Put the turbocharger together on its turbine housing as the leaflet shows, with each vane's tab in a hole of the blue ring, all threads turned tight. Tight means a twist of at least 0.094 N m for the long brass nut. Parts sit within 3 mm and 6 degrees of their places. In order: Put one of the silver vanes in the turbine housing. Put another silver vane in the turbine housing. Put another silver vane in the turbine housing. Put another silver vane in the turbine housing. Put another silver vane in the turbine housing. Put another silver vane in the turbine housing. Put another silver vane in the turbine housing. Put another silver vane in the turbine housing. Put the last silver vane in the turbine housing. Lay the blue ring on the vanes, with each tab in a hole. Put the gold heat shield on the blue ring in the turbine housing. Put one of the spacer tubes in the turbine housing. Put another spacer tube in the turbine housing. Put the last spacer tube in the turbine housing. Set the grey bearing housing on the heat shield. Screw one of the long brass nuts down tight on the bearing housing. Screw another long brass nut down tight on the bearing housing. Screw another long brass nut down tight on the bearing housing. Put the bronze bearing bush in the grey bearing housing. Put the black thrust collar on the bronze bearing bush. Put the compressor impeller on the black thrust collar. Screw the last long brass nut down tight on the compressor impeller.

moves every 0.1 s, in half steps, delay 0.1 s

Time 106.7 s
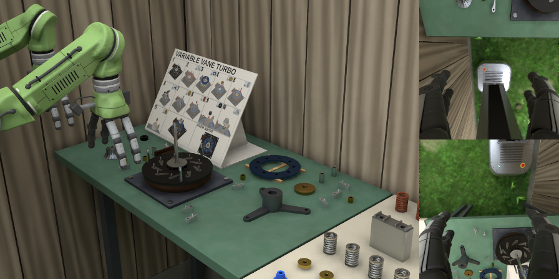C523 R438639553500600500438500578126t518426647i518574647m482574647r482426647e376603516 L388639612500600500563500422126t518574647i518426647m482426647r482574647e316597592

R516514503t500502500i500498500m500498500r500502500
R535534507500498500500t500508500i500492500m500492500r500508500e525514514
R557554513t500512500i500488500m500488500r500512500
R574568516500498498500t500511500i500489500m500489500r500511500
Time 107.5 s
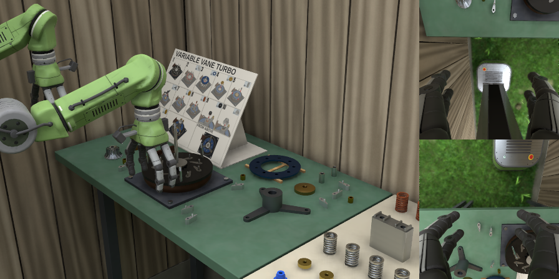C523 R463662558498600499435499576092t518444647i518552647m482552647r482448647e395611525 L388639612500600500562500422126t518574647i518426647m482426647r482574647e316596592

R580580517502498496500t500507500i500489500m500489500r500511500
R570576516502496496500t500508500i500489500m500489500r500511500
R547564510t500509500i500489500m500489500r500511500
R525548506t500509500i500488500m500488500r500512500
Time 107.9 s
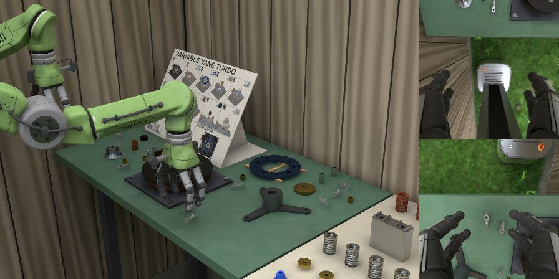C523 R477678561498600499434499575070t518453647i518539647m482539647r482461647e408611529 L388639612500600500562500422126t518574647i518426647m482426647r482574647e316596591

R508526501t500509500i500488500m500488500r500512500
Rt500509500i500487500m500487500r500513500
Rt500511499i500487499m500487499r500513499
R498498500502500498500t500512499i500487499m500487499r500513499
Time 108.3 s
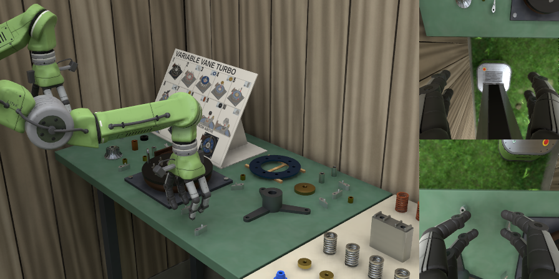C523 R479682561500600500434500575043t518465647i518524647m482524647r482476647e409611530 L388639612500600500562500422126t518574647i518426647m482426647r482574647e316596591

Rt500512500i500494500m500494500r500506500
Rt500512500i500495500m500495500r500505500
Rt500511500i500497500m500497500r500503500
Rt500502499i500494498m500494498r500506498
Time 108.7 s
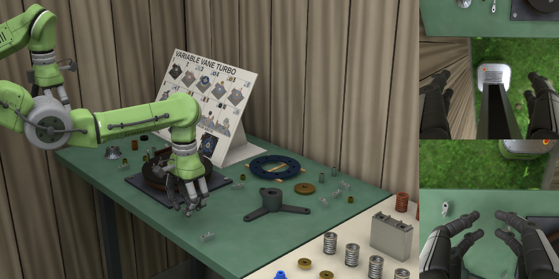C523 R479682562500600500434500575020t518481646i518516647m482516647r482484647e409611530 L388639612500600500562500422126t518574647i518426647m482426647r482574647e316596591

Rt500510496i500480492m500480492r500520492
R499498494500502500500t500503500i500500501m500500501r500500501
R506494479500508500500t500507499i500494498m500494498r500506498
R517490460500516500500t500496502i500510504m500508503r500492503
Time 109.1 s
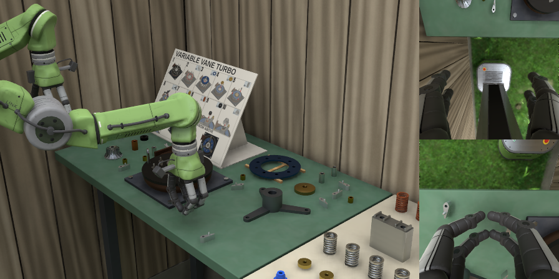C523 R479682560500600500435500576006t518487645i518508645m482509645r482491645e409611529 L388639612500600500562500422126t518574647i518426647m482426647r482574647e316596591

R525488442500524500500t500499502
R530486429500530500500
R532490425500530500500
R528498433498528500500i500501500
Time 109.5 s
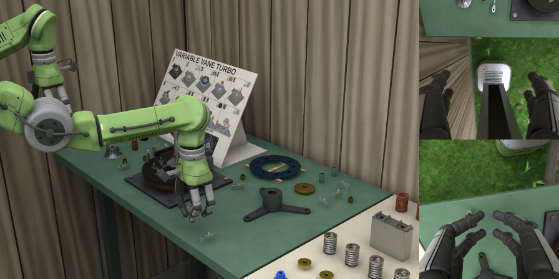C523 R486679546500600501451499587013t518485647i518514647m482514646r482486646e411611524 L388639612500600500562500422126t518574647i518426647m482426647r482574647e316596591

R518510456498518500500
R510516479498510500500
R501512492
hold
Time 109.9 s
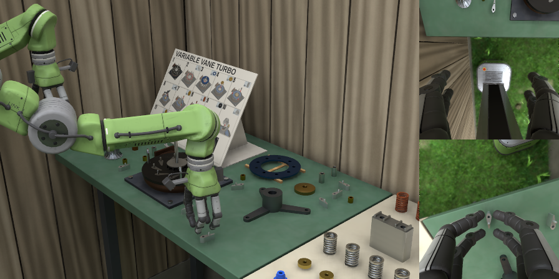C523 R489682540499600500460500592013t518486647i518515647m482514647r482485647e414610523 L388639612500600500563500422126t518574647i518426647m482426647r482574647e316596591

hold
hold
hold
hold
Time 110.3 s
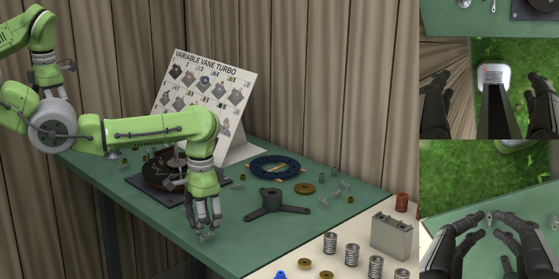C523 R488682540500600500460500591013t518486647i518515647m482515647r482485647e414610523 L388639612500600500562500422126t518574647i518426647m482426647r482574647e316596591

hold
R496496500
hold
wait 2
R498516500
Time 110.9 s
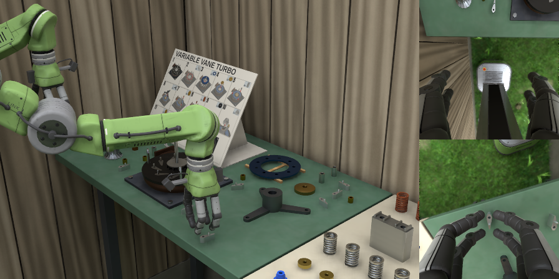C523 R488682540500600500460500591013t518486647i518515647m482515647r482485647e414610523 L388639612500600500562500422126t518574647i518426647m482426647r482574647e316596591

R498532502
R498538502
R500532502502500498500
R498520498
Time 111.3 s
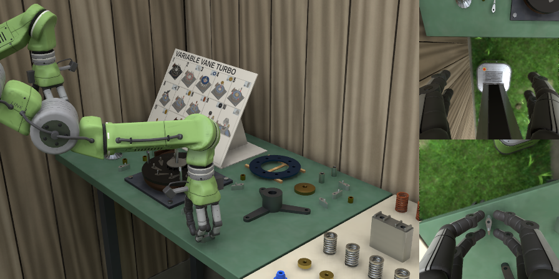C523 R488689541499600500460500591013t518486647i518515647m482515647r482485647e415611523 L388639612500600500562500422126t518574647i518426647m482426647r482574647e316596591

hold
hold
hold
Rt500504499i500497500m500497500r500503500
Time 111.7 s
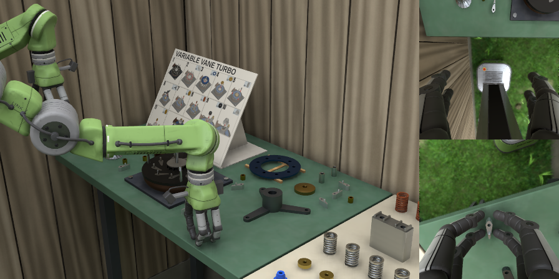C523 R488690540500600500460500591013t518486647i518515647m482515647r482485647e415611523 L388639612500600500562500422126t518574647i518426647m482426647r482574647e316596591

Rt500506499i500495500m500495500r500505500
Rt500506500i500495500m500495500r500505500
Rt500505500i500495500m500495500r500505500
Rt500505500i500495500m500495500r500505500
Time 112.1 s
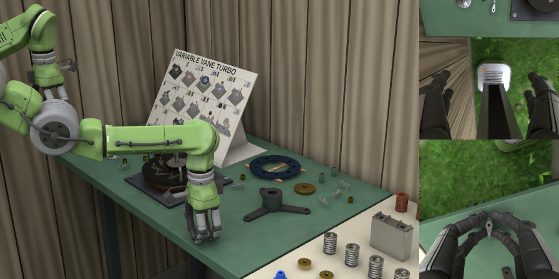C523 R488690540500600500460500591002t518492647i518510647m482510647r482490647e415611523 L388639612500600500562500422126t518574647i518426647m482426647r482574647e316596591

Ri500495500m500499500r500501500
Rt500501499i500497499m500496498r500504498
Rt500504497i500493496m500491496r500509496
Rt500503498i500496497m500494497r500506497
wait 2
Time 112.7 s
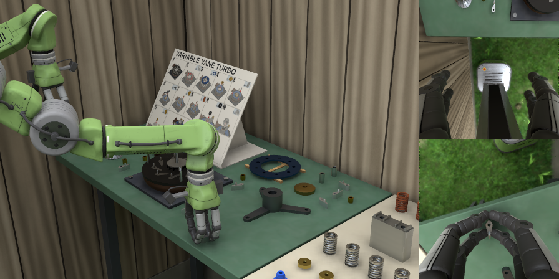C523 R488690540500600500460500591000t518494646i518507646m482509647r482491647e415611523 L388639612500600500562500422126t518574647i518426647m482426647r482574647e316596591

R496472502t500502499
R494444504r500506498
R483418517500496500500
R467408535500494500500
